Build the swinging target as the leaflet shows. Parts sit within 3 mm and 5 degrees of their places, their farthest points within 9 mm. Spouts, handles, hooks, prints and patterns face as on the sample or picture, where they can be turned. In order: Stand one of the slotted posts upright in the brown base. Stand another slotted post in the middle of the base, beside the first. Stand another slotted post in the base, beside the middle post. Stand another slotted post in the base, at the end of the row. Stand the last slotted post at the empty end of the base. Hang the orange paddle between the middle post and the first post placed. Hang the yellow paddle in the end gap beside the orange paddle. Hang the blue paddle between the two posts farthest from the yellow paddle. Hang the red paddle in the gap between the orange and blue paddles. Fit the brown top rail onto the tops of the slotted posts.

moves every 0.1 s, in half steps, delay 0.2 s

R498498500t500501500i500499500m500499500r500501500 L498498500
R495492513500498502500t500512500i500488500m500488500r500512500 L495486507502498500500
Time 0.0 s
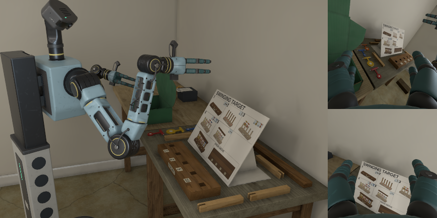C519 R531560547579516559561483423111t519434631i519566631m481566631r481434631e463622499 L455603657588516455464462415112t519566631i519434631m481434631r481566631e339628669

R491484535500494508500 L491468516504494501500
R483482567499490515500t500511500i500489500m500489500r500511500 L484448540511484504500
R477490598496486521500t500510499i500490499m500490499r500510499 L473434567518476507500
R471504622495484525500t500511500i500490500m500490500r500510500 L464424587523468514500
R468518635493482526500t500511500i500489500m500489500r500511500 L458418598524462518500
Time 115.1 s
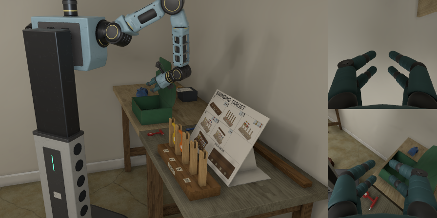C519 R485599623433541562549462578025t519479631i519521631m481521631r481480631e511503573 L367546769489535593507594466023t518520631i519480631m481480631r481520631e333584685

R520570486564400444500e518602458
R541588492563402436500e516614468
R566602505561404429500e512616479
R591610518556410424500e506620491 Le502500500
R613612535549416421500
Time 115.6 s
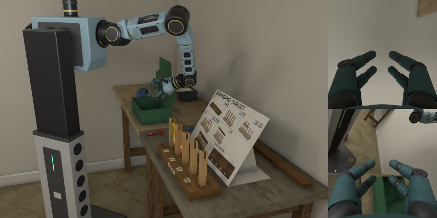C519 R487611619417548528477424561025t519479631i519521631m481521631r481479631e514524564 L367546769489535593507594466023t518520631i519480631m481480631r481520631e333584685

R628608548543422418500
R638598558535430418500
R642584566527440419500e493602538
R640568568519450423500e488594541
R633554565512458428500e487584547
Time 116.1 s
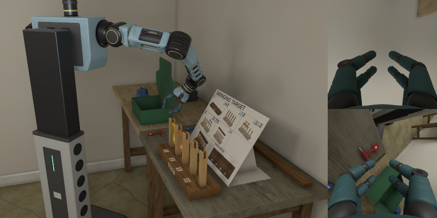C519 R512634627442581507419442505025t519479631i519521631m481521631r481479631e514548568 L367546769489535593507594466023t518520631i519480631m481480631r481520631e333584685

R620540560505466434500e485572550
R604528553501472443500e485560550
R586518544498478451500e487548547
R570510535498482460500e487540539
R552506526498488468500e490530531
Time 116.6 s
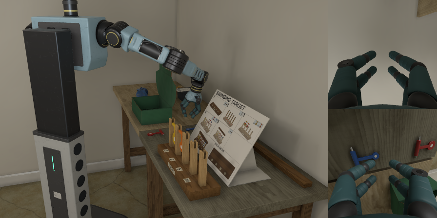C519 R538644640482598503404483477025t519479631i519521631m481521631r481479631e511563578 L367546769489535593507594466023t518520631i519480631m481480631r481520631e333584685

R534502518497492476500e492520522
R518500509
hold
hold
hold
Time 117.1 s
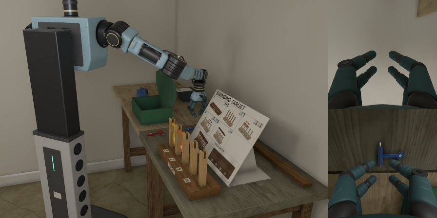C519 R547646644499600500405499470025t519479631i519521631m481521631r481479631e510567582 L367546769489535593507594466023t518520631i519480631m481480631r481520631e333584685

hold
R501520494
R502542489
R502558487
R502562489
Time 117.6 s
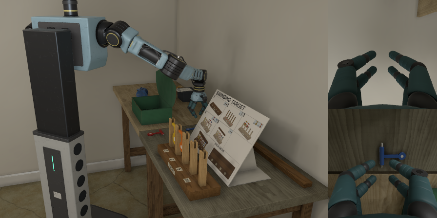C519 R548649644500600500405500470025t519479631i519521631m481521631r481479631e509568583 L367546769489535593507594466023t518520631i519480631m481480631r481520631e333584685

R500558492
R501552494
R499544496
R499538496
R497526496
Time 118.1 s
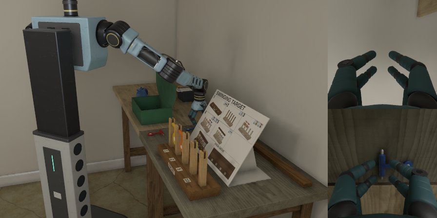C519 R549660643499600500405500470025t519479631i519521631m481521631r481479631e507573587 L367546769489535593507594466023t518520631i519480631m481480631r481520631e333584685

hold
hold
hold
hold
R498500500t500505500i500496500m500496500r500504500
hold
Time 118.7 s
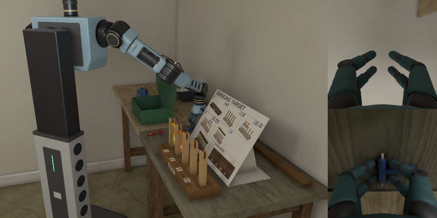C519 R549664642500600500405500470025t519479631i519521631m481521631r481479631e506574589 L367546769489535593507594466023t518520631i519480631m481480631r481520631e333584685

Rt500505500i500496500m500496500r500504500
Rt500505500i500496500m500496500r500504500
Rt500505500i500496500m500496500r500504500
Rt500505500i500496500m500496500r500504500
Rt500505500i500496500m500496500r500504500
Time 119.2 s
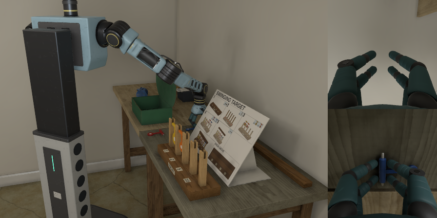C519 R549664642500600500405500470014t519485631i519515631m481516631r481485631e506574589 L367546769489535593507594466023t518520631i519480631m481480631r481520631e333584685

Rt500501500i500501500m500496500r500504500
Rt500502499i500497499m500497499r500503499
Rt500506497i500490496m500491496r500508496
Rt500510496i500484494m500486494r500514494
Rt500511496i500483493m500485493r500516493
Rt500510496i500484493
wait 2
R498476498
R498450498
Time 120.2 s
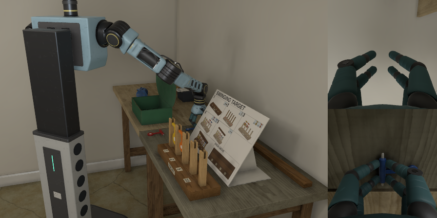C519 R549664642500600500405500470008t519488631i519513631m481512630r481488630e506574589 L367546769489535593507594466023t518520631i519480631m481480631r481520631e333584685

R500420500502500498500
R502400500504500497500
R507378503509496492500
R511364506512494487500
R518354507517490482500
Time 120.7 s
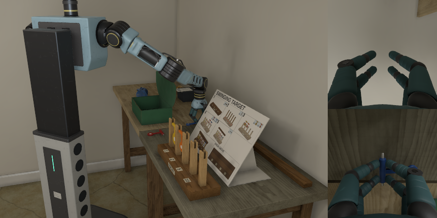C519 R549651643501600501405502470008t519488631i519513631m481512630r481488630e510567581 L367546769489534593507594466023t518520631i519480631m481480631r481520631e333584685

R522350506520488480500
R525348503524488477500
R526346499526486475500
R525346495527484472500
R522348487527480470500
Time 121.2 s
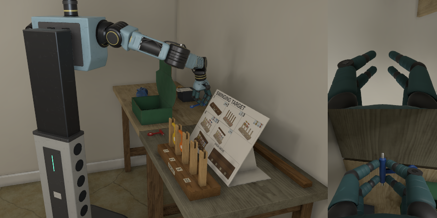C519 R554622644515598515408519466008t519488631i519513631m481512630r481488630e515545568 L367546769489534593507594466023t518520631i519480631m481480631r481520631e333584685

R522352475529480470500
R522358457528480468500
R524376438530482467500
R524398424528484468500
R518432427523488471500
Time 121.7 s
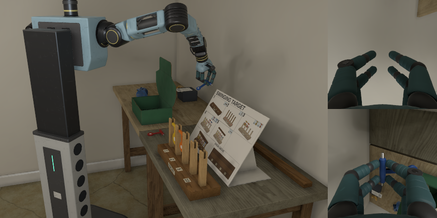C519 R560593641531588536420545460008t519488631i519513631m481512630r481488630e507506561 L367546769489535593507594466023t518520631i519480631m481480631r481520631e333584685

R512460438516492478500
R505482462509494486500
hold
hold
hold
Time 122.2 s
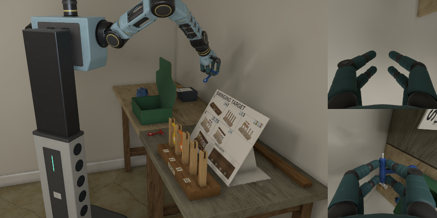C519 R563582629542576550432562461008t519488631i519513631m481512630r481488630e498499552 L367546768489534593507594466023t518520631i519480631m481480631r481520631e333584685

hold
hold
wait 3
R496496499
hold
hold
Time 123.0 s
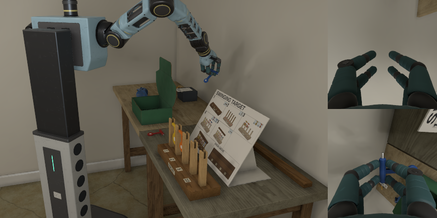C519 R563582629542576550433563461008t519488631i519513631m481512630r481488630e497499552 L367546769489535593507594466023t518520631i519480631m481480631r481520631e333584685

hold
hold
B499500497
B496500487
R498498498 B491501472
B486501458
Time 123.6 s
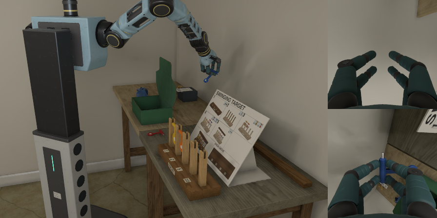C519 R563582626543576549432563462008t519488631i519513631m481512630r481488630e496499550 L369546769491535593506594466023t518520631i519480631m481480631r481520631e334584686

B482502446
B479502436
B477503429
B476503426
B476503425
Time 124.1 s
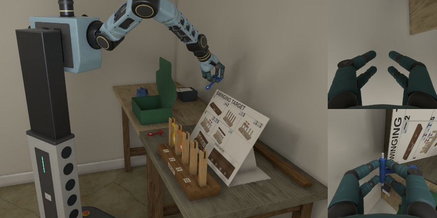C519 R559581582552576540426563477008t519488631i519513631m481512630r481488630e478499521 L399546761510534593499594465023t518520631i519480631m481480631r481520631e347584687

B476503428
B478503434
B481502442
B485501453
B489501466
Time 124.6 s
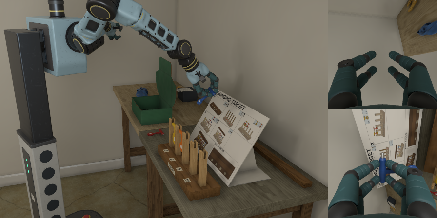C519 R542581530560576525422563496008t519488631i519513631m481512630r481488630e449499492 L432546744533534588491594467023t518520631i519480631m481480631r481520631e364584686

B494501481
hold
hold
hold
hold
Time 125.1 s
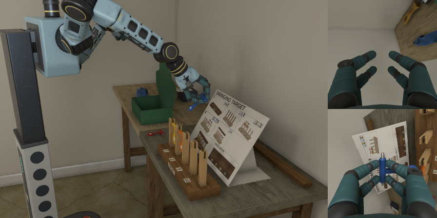C519 R536581518562576521422563501008t519488631i519513631m481512630r481488630e440499486 L440546738539535585488594467023t518520631i519480631m481480631r481520631e368584684

hold
hold
hold
hold
hold
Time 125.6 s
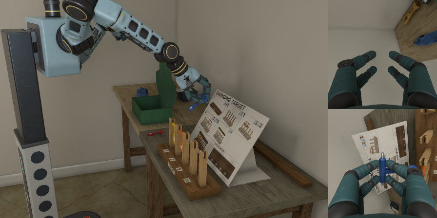C519 R536581517562576521422563501008t519488631i519513631m481512630r481488630e440499486 L440546738539534586488594467023t518520631i519480631m481480631r481520631e368584684

R488500482500498490500
R476508462500494480500
R462526440502492467500e496464523
R451548428502490457500
R448576423501490445500
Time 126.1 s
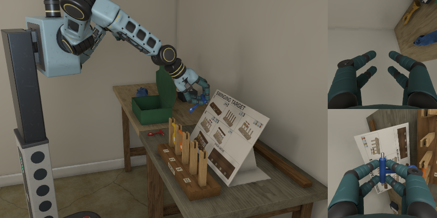C519 R534583513568570523428570500008t519488631i519513631m481512630r481488630e438497486 L440546738539535585488594467023t518520631i519480631m481480631r481520631e368584684

R448598423499492435500
R452616434498496429500
R455626448500498429500
R466620470501498434500
R478608490501496443500
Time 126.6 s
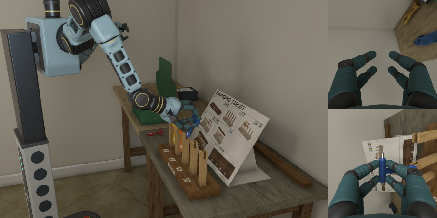C519 R525602499589536528464593498008t519488631i519513631m481512630r481488630e448511483 L440546738539535585488594467023t518520631i519480631m481480631r481520631e368584684

R494586509501498455500
R507564517502498467500
R511540514
R508518509
hold
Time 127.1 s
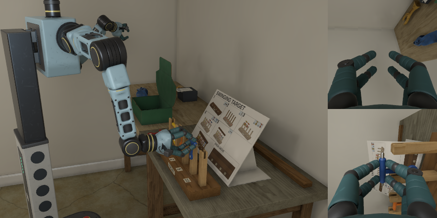C519 R524619499595507531493600498008t519488631i519513631m481512630r481488630e457540485 L440546738539535585488594467023t518520631i519480631m481480631r481520631e368584684

hold
hold
hold
hold
R509500504
R520504506498500498500
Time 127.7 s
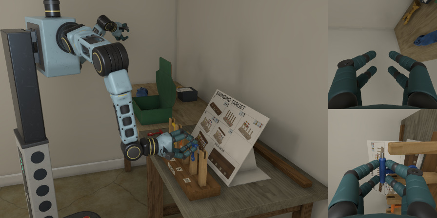C519 R525620499595506530494600498008t519488631i519513631m481512630r481488630e458541485 L440546738539535585488594467023t518520631i519480631m481480631r481520631e368584685

R526508509
R524514507
R516518507
R507522503
R500526502
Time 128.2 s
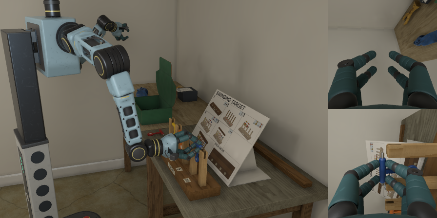C519 R529622500595506530495600497008t519488631i519513631m481512630r481488630e459544486 L440546738539535585488594467023t518520631i519480631m481480631r481520631e368584684

R498526500
R498526500t500508497r500515493
R498524500
R498516500
hold
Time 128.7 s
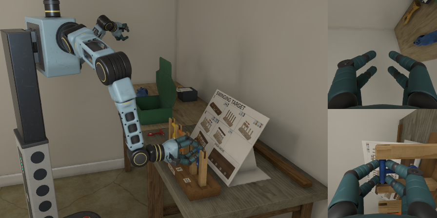C519 R530627500595506530495600497008t519488631i519513631m481512630r481488630e459550488 L440546738539535585488594467023t518520631i519480631m481480631r481520631e368584684

R498502500
hold
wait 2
Rt500504498i500492497m500493497r500508497
Rt500501500i500501500m500501500r500501500
Rt500498500i500502500m500502500r500498500
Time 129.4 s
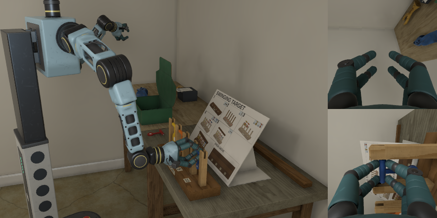C519 R530629500595506530495600497008t519488631i519513631m481513630r481488630e460551489 L440546738539535585488594467023t518520631i519480631m481480631r481520631e368584684

Rt500496500i500504500m500504500r500496500
Rt500493500i500506500m500506500r500493500
Rt500494500i500506500m500506500
Ri500503500m500503500
R496498501
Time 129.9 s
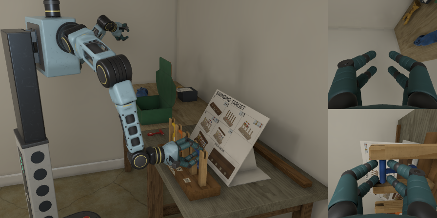C519 R530629500595506530495600497021t519482631i519519631m481519631r481482631e460551489 L440546738539535585488594467023t518520631i519480631m481480631r481520631e368584684

R483496497
R463496489
R438492488500500502500t500499500i500501500m500501500r500499500
R417490492501502506500
R414486519502504518500
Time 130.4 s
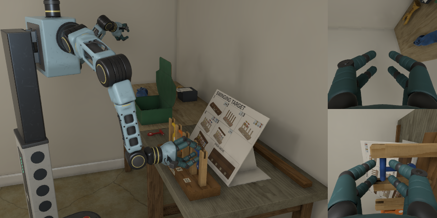C519 R525628499595506530494600497024t519480631i519520631m481520631r481480631e459550488 L440546738539535585488594467023t518520631i519480631m481480631r481520631e368584684

R425482564501508535500
R438486608499508547500
R449494641496508554500
R449508655491504555500
R448518659486502552500
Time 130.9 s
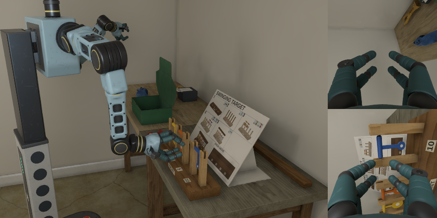C519 R511627511593528524472596498025t519479631i519521631m481521631r481479631e457537484 L440546738539534586488594467023t518520631i519480631m481480631r481520631e368584684

R446528658483500548500
R443536656481498547500
R445540654478496545500
R449542653478494545500
R453542654478492545500
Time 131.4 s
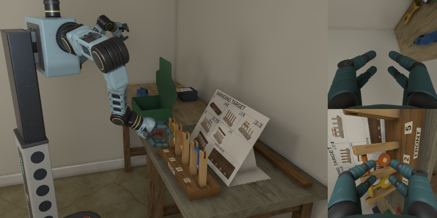C519 R501634542578560516441580488025t519479631i519521631m481521631r481479631e459541486 L440546738539535586488594467023t518520631i519480631m481480631r481520631e368584684

R458542655478492545500e549600582
R466538658479492547500e555594601
R475532660481492547500
R483524662483494548500
R492518663485496550500
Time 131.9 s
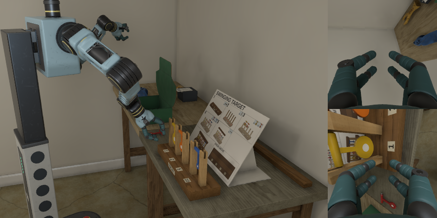C519 R493643574556583508421556475025t519479631i519521631m481521631r481479631e469560503 L440546738539535585488594467023t518520631i519480631m481480631r481520631e368584685

R502510663488498551500
R510504663490498553500
R516496660494500552500
R523492655498502549500
R523492634500502543500
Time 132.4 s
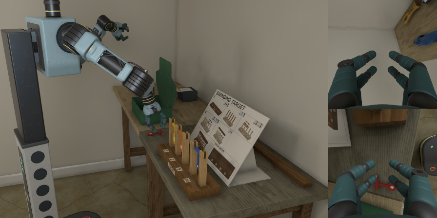C519 R494646607523597500407522469025t519479631i519521631m481521631r481479631e476571533 L440546739539535585488594467023t518520631i519480631m481480631r481520631e368584684

R521496604503504534500
R516500568502502522500
R509502533502502512500
hold
hold
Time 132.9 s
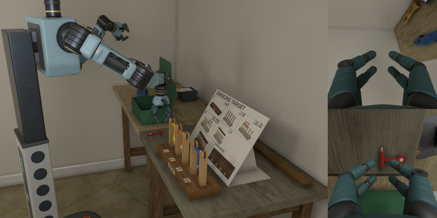C519 R497646627500600500404500471025t519479631i519521631m481521631r481479631e475571557 L440546739539535585488594467023t518520631i519480631m481480631r481520631e368584684

hold
hold
hold
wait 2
R501500496
hold
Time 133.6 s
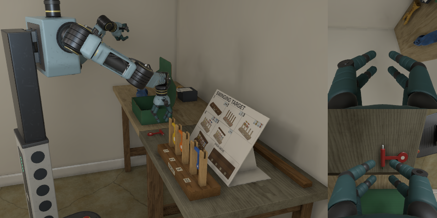C519 R498646628500600500404500471025t519479631i519521631m481521631r481479631e474571557 L440546739539535585488594467023t518520631i519480631m481480631r481520631e368584684

hold
hold
R497520496
R497540496
R495558495
R495562497
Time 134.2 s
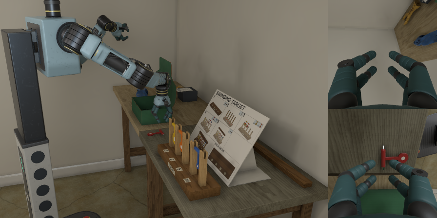C519 R498648627500600500404500471025t519479631i519521631m481521631r481479631e474572558 L440546739539535585488594467023t518520631i519480631m481480631r481520631e368584684

R495558495
R497550496
R497544496
R497538496500498498500
R498526498
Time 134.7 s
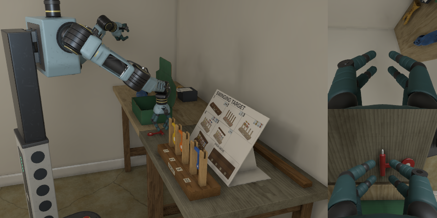C519 R497660627499600500404500471025t519479631i519521631m481521631r481479631e470575562 L440546739539535585488594467023t518520631i519480631m481480631r481520631e368584684

hold
R500504498
hold
Rt500504500i500496500m500496500r500504500
hold
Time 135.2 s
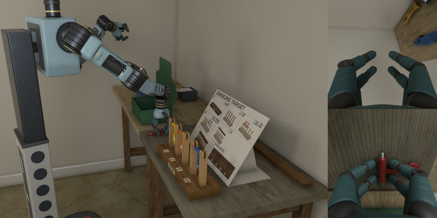C519 R497664627500600500404500470025t519479631i519521631m481521631r481479631e468576564 L440546739539535585488594467023t518520631i519480631m481480631r481520631e368584684

Rt500504500i500496500
Rt500504500i500496500m500496500r500504500
Rt500504500i500496500m500496500r500504500
Rt500504500i500496500m500496500r500504500
Rt500504500i500495500m500496500r500504500
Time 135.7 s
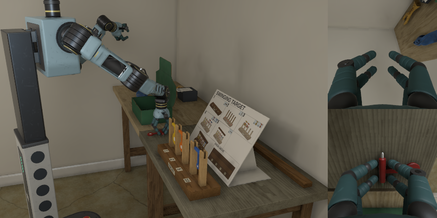C519 R497664627500600500404500470016t519484631i519517631m481517631r481483631e468576564 L440546739539535585488594467023t518520631i519480631m481480631r481520631e368584684

Rt500505500m500496500r500504500
Rt500499500i500500501m500496500r500505500
Rt500502499i500495499m500496499r500504499
Rt500506497i500489496m500490496r500510496
Rt500511496i500483493m500485493r500515493
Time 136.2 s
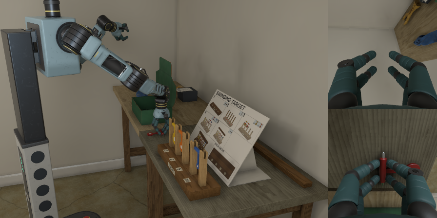C519 R497664627500600500405500470011t519487631i519515632m481514631r481487632e468576564 L440546739539535585488594467023t518520631i519480631m481480631r481520631e368584684

Rt500510496i500484493m500484493r500515493
Rm500485493
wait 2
R499476496
R499450496
R500424488500504492500
R496416472500508480500
R487422444501514463500
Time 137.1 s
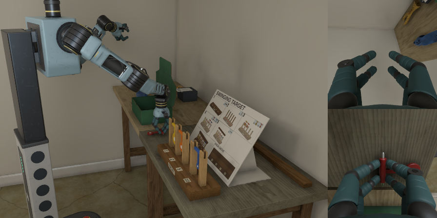C519 R497660627501600500404501470008t519489630i519513631m481513631r481488631e471575560 L440546739539535585488594467023t518520631i519480631m481480631r481520631e368584684

R477432413502516451500
R466446382507518444500
R462456361511516443500
R466464348513514444500
R475468342514510446500
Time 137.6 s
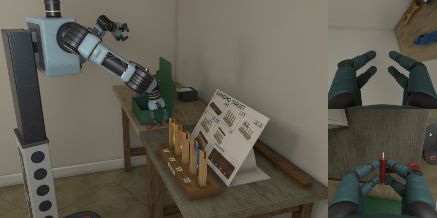C519 R495645613530596501406529480008t519489630i519513631m481513631r481488631e475572535 L440546739539535585488594467023t518520631i519480631m481480631r481520631e368584684

R487470342514506448500
R495472342514502448500
R505470342514498448500
R513466342514494448500
R524462344514492448500
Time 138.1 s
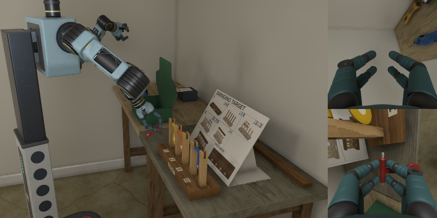C519 R493639581563578507423563489008t519489630i519513631m481513631r481488631e469563506 L440546738539535585488594467023t518520631i519480631m481480631r481520631e368584684

R531460347512492447500
R537458350512490447500
R542456353512488447500
R548454354510488447500
R551454359510488447500
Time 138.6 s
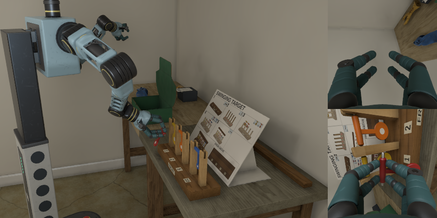C519 R500631551585549517451587494008t519489630i519513631m481513631r481488631e461547488 L440546738539535585488594467023t518520631i519480631m481480631r481520631e368584684

R559456368508488447500
R562460382507488452500
R562472410505490462500
R554484442505494473500
R537492470
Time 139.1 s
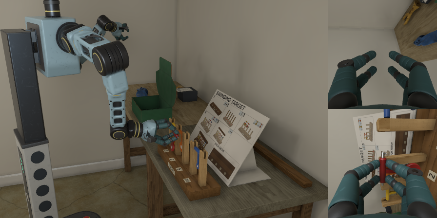C519 R512621524595515528485599497008t519489630i519513631m481513631r481488631e458541485 L440546738539535585488594467023t518520631i519480631m481480631r481520631e368584685

R518496488500500492500
hold
hold
hold
hold
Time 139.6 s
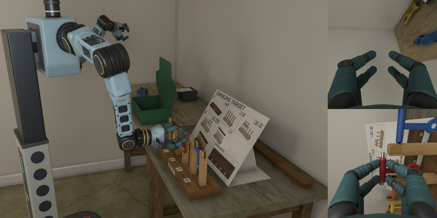C519 R518620518595506530495600498008t519489630i519513631m481513631r481488631e458542486 L440546738539535585488594467023t518520631i519480631m481480631r481520631e368584684

hold
hold
R496498503
hold
R496498503
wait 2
R509500504
R520502508500498498500
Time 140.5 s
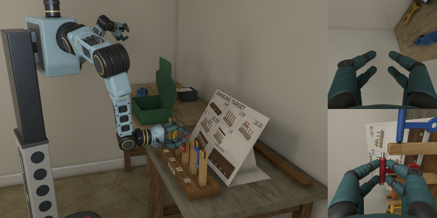C519 R518620519595506530495600498008t519489630i519513631m481513631r481488631e458543486 L440546738539535585488594467023t518520631i519480631m481480631r481520631e368584684

R527506511
R525512511498498498500
R516518507
R507522505
R500526502
